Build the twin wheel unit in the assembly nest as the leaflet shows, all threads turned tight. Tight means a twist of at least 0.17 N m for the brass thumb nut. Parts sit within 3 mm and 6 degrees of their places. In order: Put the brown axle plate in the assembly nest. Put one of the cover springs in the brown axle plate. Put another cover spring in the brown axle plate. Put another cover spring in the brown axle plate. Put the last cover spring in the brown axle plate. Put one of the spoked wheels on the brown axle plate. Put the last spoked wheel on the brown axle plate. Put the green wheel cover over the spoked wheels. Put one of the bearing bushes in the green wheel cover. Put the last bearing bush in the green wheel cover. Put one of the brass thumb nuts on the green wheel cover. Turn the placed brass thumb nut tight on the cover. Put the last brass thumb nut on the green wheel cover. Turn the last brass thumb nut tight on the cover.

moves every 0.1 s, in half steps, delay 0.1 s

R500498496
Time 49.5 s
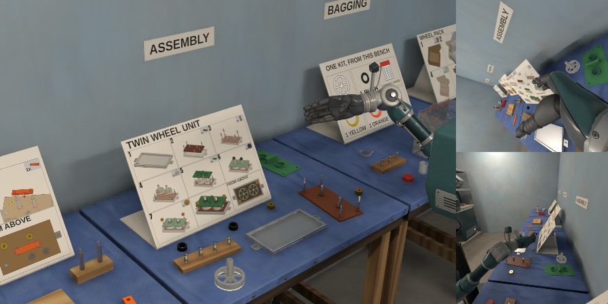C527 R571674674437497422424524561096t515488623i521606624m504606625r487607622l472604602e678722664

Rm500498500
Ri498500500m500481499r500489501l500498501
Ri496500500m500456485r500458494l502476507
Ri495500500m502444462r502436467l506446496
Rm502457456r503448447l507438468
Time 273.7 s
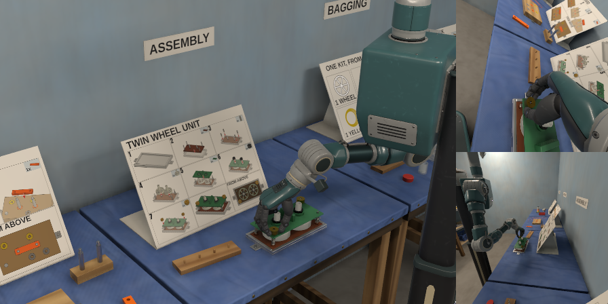C527 R530726595499600500405499470021t514528624i523564625m506565626r490540559l478540553e625685643

R498500500498382498500i500503500m500503500e400438594
R500498498498382500500i500503500r500500502l501500502
R500498496498380500500t501500500i500502500l500500503
R500498498498380500500t501500500l500500503
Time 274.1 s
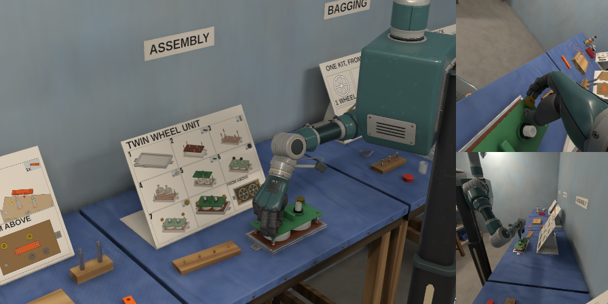C527 R530726595499600500461500408027t514525624i524568625m506568625r490540559l478540554e604672663

R500498496498380498500t501505500i500495500m500495500r500500506l501499505
R500498496500380498500l501499504
R500498496500406498500i500495500m500494500
Rt500499500i500495500m500497500
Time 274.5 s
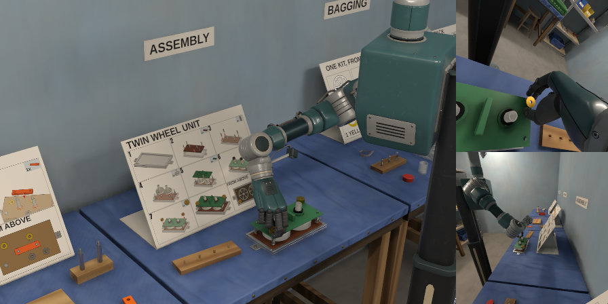C527 R530726595498600500546500411022t515528624i524565625m506565626r490540565l479539559e581667661

R502498498500516498500t500503499i500498499m500499499
R502500498500570500500t501508498i499497499m500498499r500500497l500500498
R502500498500604500500t501507498i499499499
R502500498500616500500t502507498i500498499m500497499r500500497l501500497
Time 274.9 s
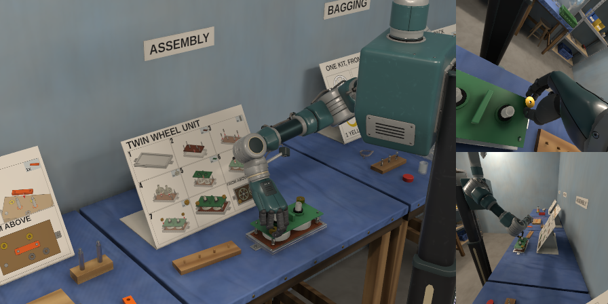C527 R529726595499600500542500409020t514529624i524563625m506563625r490540566l479539559e582667661

R502500498500618500500t502507498i500497499r500500497l501500497
R502500498500616502500t503507499i500496499r500500497e609526491
R502500496502614502500r500500497l500500498
R502500496502614502500r500500497l500500498e602552436
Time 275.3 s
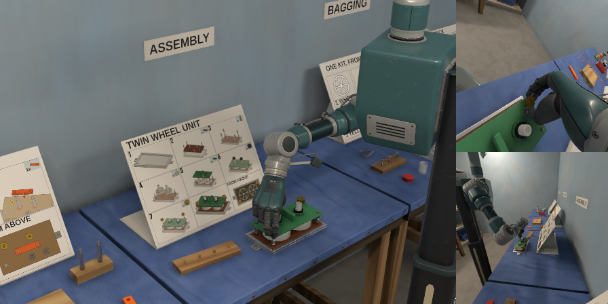C527 R530726596500600500458499409019t514530624i524564625m507563625r490540561l479539556e604672664

R500500494500614502500
R500500494502616502500
R500500496502602500500t502504499i499498499m500498499r500501500
R500500498502556500500t500501500i499500500m500499500r500500501
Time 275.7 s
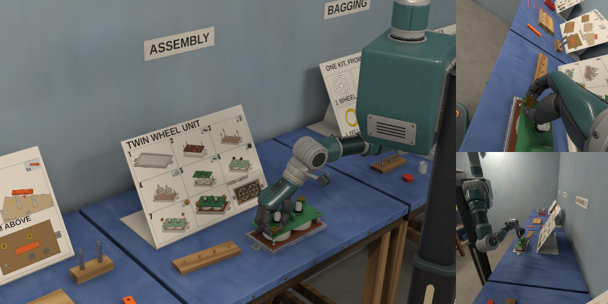C527 R530726596499600499404499470019t514530624i524563625m507563625r490540559l479539554e624684645

R500500498502498500500t500499500i500501500m500501500l500500501
R500500498502436500500t500498500i501502500m500501500
R500502498500398500500t500498500i501503500m500502500
R498500502500384500500t500497500i500504500m500502500
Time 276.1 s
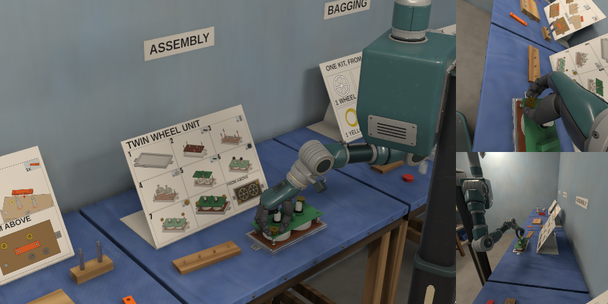C527 R530726595499600500404499474021t514528624i524564625m507565626r491540560l479539554e625684644

R498500500500382500500m500502500e400432600
R498498498498382500500i500501500m500502500r500500501l500500501
R500498496498382498500r500500502l500500502e393458531
R500498496498380498500l500500504
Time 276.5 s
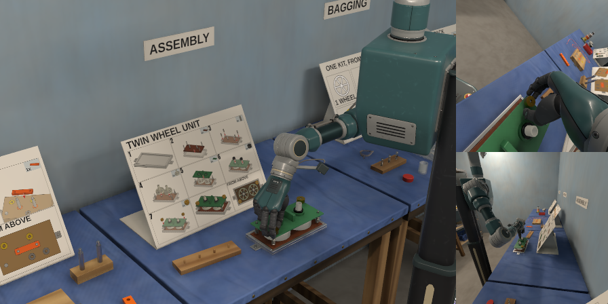C527 R530727596499600501457500410027t514526624i524568625m507567626r491540560l478539555e604671665

R500498494498380498500t501505500i499497500m500494499r500500505l501500504
R498496496498380498500i499496500
R498496496498398498500t501505500
R500498496498442498500t500504500i500496500m499500500
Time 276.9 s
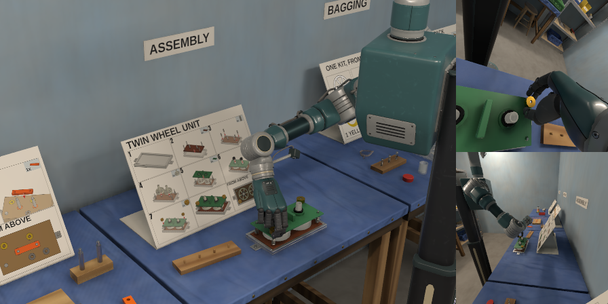C527 R530726595498600500542500409021t515529624i524565625m507564625r491540565l479539559e581666662

Rt500502500i500499500m500499500
Rt499507498i500498499m500497499r499501498l500500498
Rt500505498i500499499m500497499r500500497
R500500496502518500500t500507498i500497499m500496499l500500497
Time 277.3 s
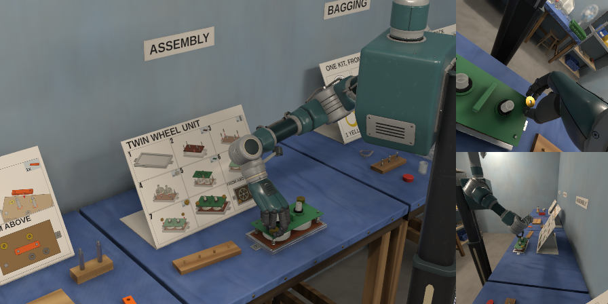C527 R530726595499600498563499423020t515529625i524564625m506564625r490540565l479539559e575665660

R502500494502564500500r500500497
R502498496500602500500l500500498
R504498498500616500500t501507498r500501498l500501498
R502500496500618502500t503508498i499498500m500497499r500501498l500501498
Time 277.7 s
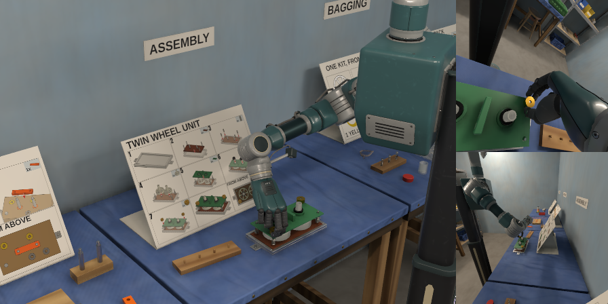C527 R529726595499600500527500404018t514530624i524563625m506562625r490540562l479539556e586667664

R500500496500618502500m500496498r500501498l500501498
R502498496500616502500r499501498l500501498
R502500496500614502500i499497499e603550444
R500500494500614502500
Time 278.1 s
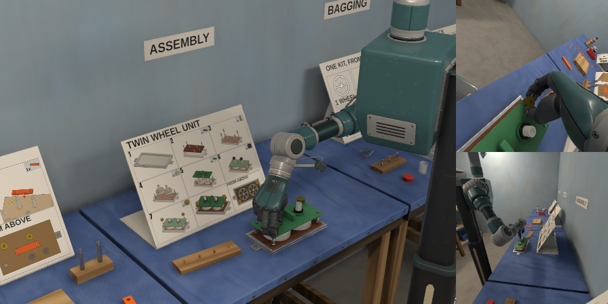C527 R530726596499600500436499423018t514530624i524564625m506563625r490541559l478541553e613675661

R500498494502616500500r500501499l500500499
R500498496502608500500t502506499i500498500m500497499
R500498496502566502500t501502500i500499500m500499500r500500499
R500498496502510502500t500499500i500501500m500501500r500499501l500500501
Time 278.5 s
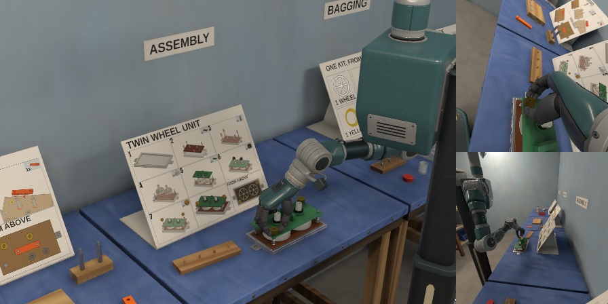C527 R530727596500600499401500485018t514530624i523564625m506563625r490542558l478541552e625685641

R500500498502448500500t500499500i500502500m500501500l500500501
R500500498500404500500t500498500i500503500m500502500
R500500500500388500500t500498500i500503500
R498500502500386500500t500497500m500502500
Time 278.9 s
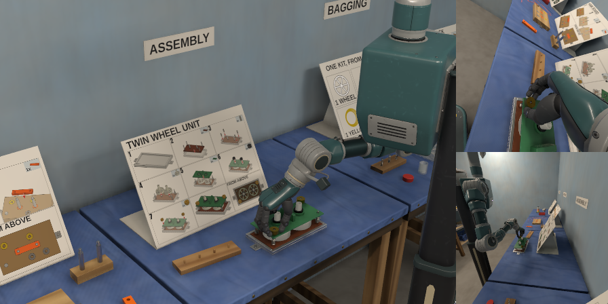C527 R530726595499600500409499458022t514528624i524565625m506565626r490541559l478541553e621681651

R498500500498386500500e400438570
R498498498498388498500i500501500m500502500r500500502l501500501
R500496496498386498500t501500500r500500503l501498503
R500496496498382500500t501503500i500498500m500497500r500499507l501498506
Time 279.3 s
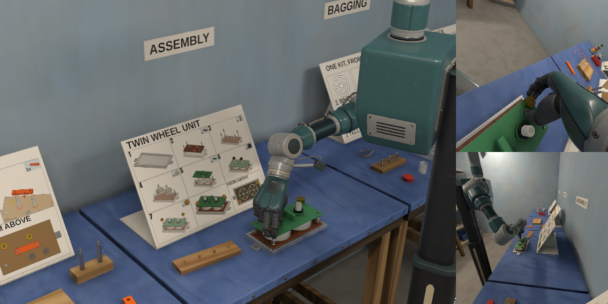C527 R530727595499600501470500405027t514525624i523567625m506567626r490541559l478541553e600668667

R500498496498380500500t501506500i500496500m500494500
R500498496498386498500i500496500
R498498496500426498500t500502500i500496500m500494499
R500498496500478498500t500499500i500495500m500499499
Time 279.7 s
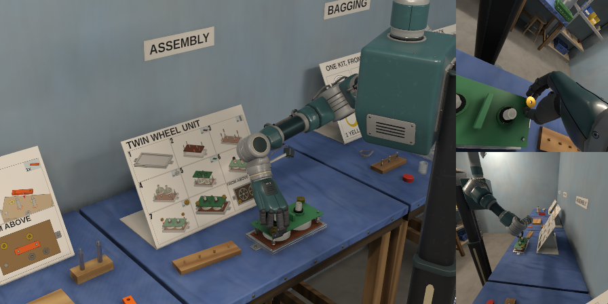C527 R530726595498600499552500415021t515528625i524564625m506564626r490540566l479539559e578664662

R502498498500538500500t500504499i500499500m500498499
R502500500500586500500t501509498i500498499m500497499r500500498l500500498
R502500500500612500500t501511498m500496499r500500497l501500497
R502500498500618500500t502509498m500495498
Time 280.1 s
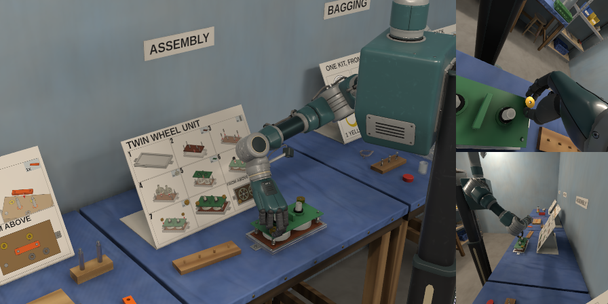C527 R530726595499600499535500406019t514529625i524563626m506563626r490540566l479539559e583665664

R502500498502616500500i499497499m500494498r500500497l501501497
R502500496502612500500r500500497
R502500496500610502500t502507498l500500498e599546462
R502500496500612502500m499494498r500500497l500500498
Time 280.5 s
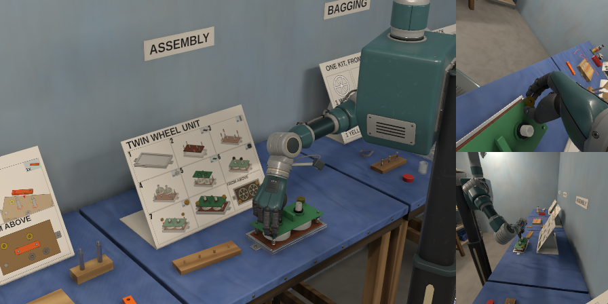C527 R530726595500600500452500412018t514530624i524564625m507563626r490540562l479540555e604669667

R502500496502614502500
R500502496502618500500
R500500498502590500500t501503499i500498499m500498499
R502500498t499500500i500501500m501500500r500500501l500500501
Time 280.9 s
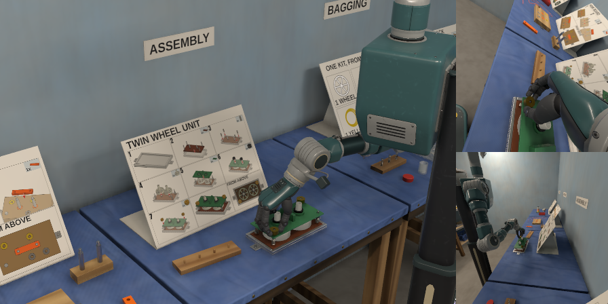C527 R530727596500600499401500486018t515530624i524564625m506563626r490540559l479540553e625685642

R500502498502476500500t500499500i500501500m501501500
R500500498502422500500t500498500i500502500m500502500
R500500500500394500500t500498500i500503500m500502500
R500500498500386500500t500496500i500504500m500503500
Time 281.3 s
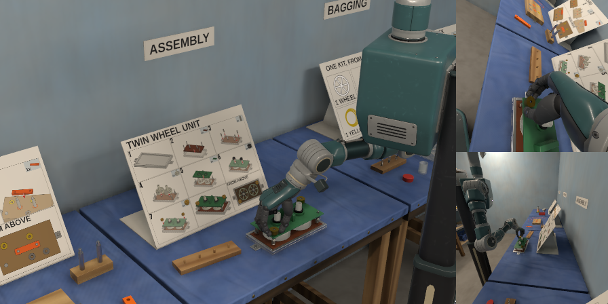C527 R530727596499600500405499468021t515529624i524565625m507565626r490540560l478540554e622682650

R498500498498386500500t500497500m500503500
R498498498498386498500i500501500e398444550
R498498498498386498500r500500502l500500502
R500498494498384500500
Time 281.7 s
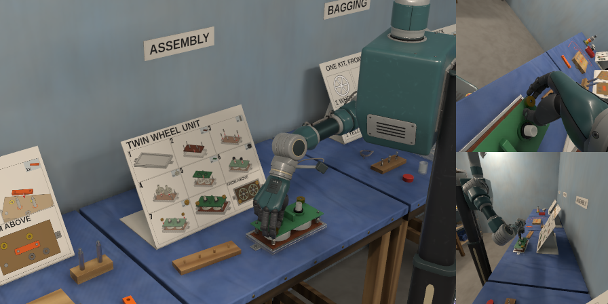C527 R530727596499600501460500408028t514525624i524569625m506568626r490540560l478540554e601668668

R500498496498380500500t501505500i500496500m500493499r500500505l501499505
R500498496498380498500
R498496496498402498500i500496500m500493499
R500496496500448498500t500499500i500496500m500500499l500500501
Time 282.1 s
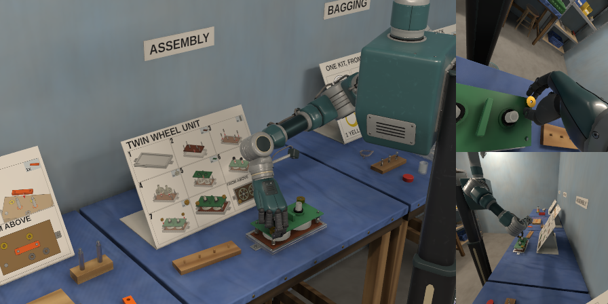C527 R530727595498600499544500410022t515528624i524566625m506565626r490540565l479539559e579663664

R502498498i500496500
Rt500503499i499500500m500498499
Rt500508498i499499499m500495499r500501498l500501498
Rt500506499m500496500r500500497l501500497
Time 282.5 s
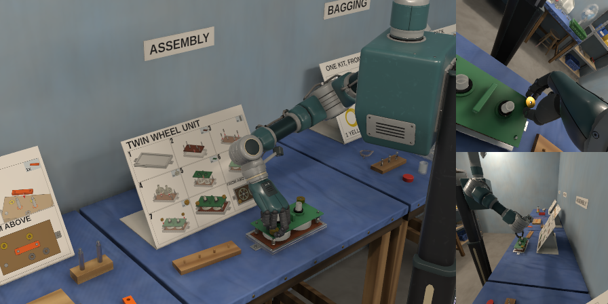C527 R530726595499600499563500422021t515528624i524563625m506564625r490540566l479539560e574662661

R498500496500504500500t500504499i500500499
R500500496500544500500r500500497l500500498
R500500494502590500500i500499500m500496498l500501498
R502500496502612502500t500505499
